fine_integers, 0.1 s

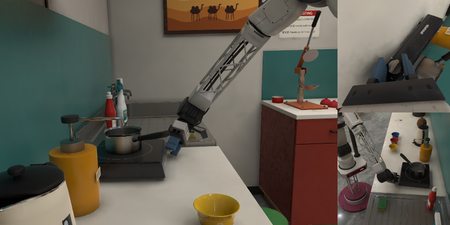R 770 172 39, -7 72 -69, -36 62 69, 38. Camera 43 965 392, 67 -72 -19, -73 -68 -3
76958,17183,3896,-5601,27568,12067,3842

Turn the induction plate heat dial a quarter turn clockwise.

77097,17177,3792,-5506,27581,12005,4713
